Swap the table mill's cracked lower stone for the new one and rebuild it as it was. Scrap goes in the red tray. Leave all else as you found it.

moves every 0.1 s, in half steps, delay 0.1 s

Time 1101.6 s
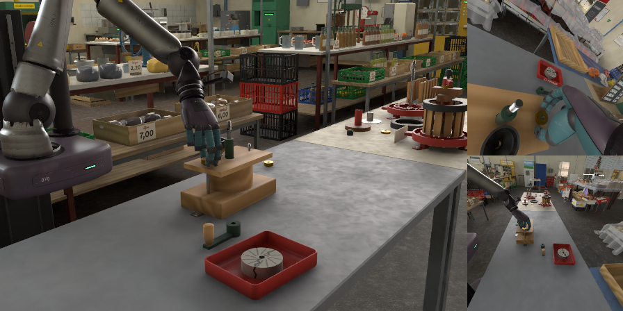C517 R482580513499600500550501413038t515520624i523573626m507573625r490540566l478539560e399473552

R497498501499426497500
R500496500499450497500
R498496499501460498500
R497498498501462498500
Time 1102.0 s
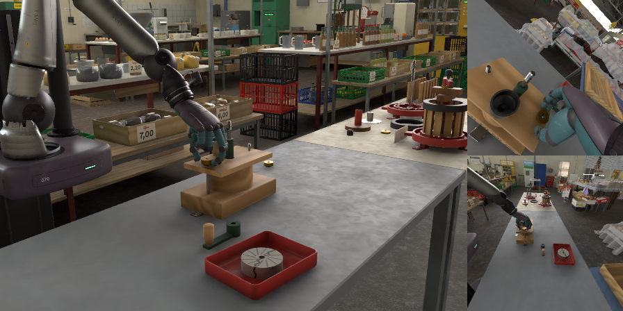C517 R482580514499600500587501452038t515520624i523573626m507573625r490540566l478539560e393469539

R497498498501462498500e492496458
R498498499501462498500
R498498499500462500500
R498498499500464500500
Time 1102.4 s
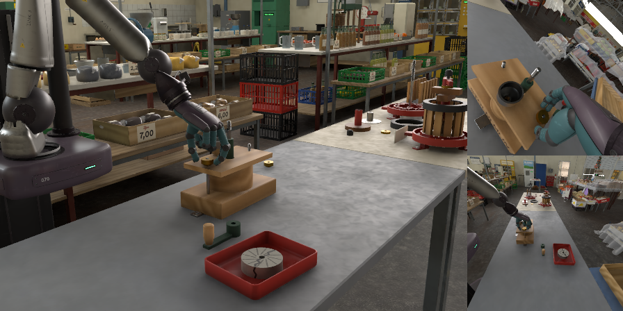C517 R482580514500600500596501473038t515520624i523573626m507573625r490540566l478539560e392468531

R497498498500466500500
R498498499501466498500
R498498499501466498500
R498498499501466498500
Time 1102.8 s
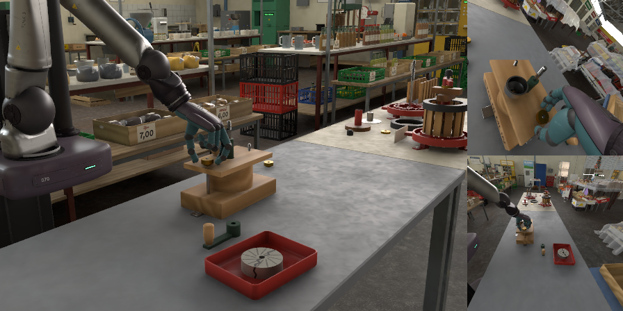C517 R482580513499600500600501494038t515520624i523573626m507573625r490540566l478539560e391468522

R498498499500466500500
R497498501500466500500e504506470
R498498499500454500500
R497498501500426500500
